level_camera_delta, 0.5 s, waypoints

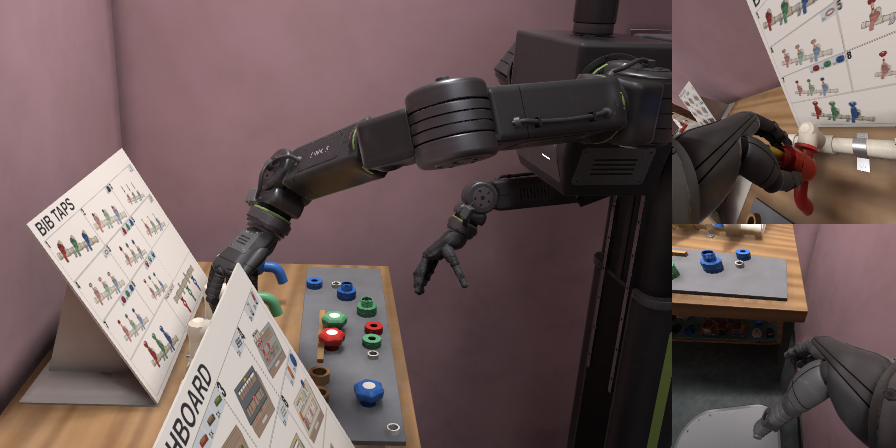R 231 595 1328, 8 84 -53, -88 31 36, 81, tips 13 -10 103, 18 89 104, 3 90 105, -11 90 102, -24 88 86. L -135 451 922, 0 100 1, 71 -1 70, 32, tips 12 -16 105, 21 -59 105, 6 -61 105, -9 -34 55, -18 -33 50. Camera 570, 1 33 94, 100 -3 0

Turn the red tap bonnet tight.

R500500500 L500499501499494499481t504469489i497514496m499514494r500500497l501500498
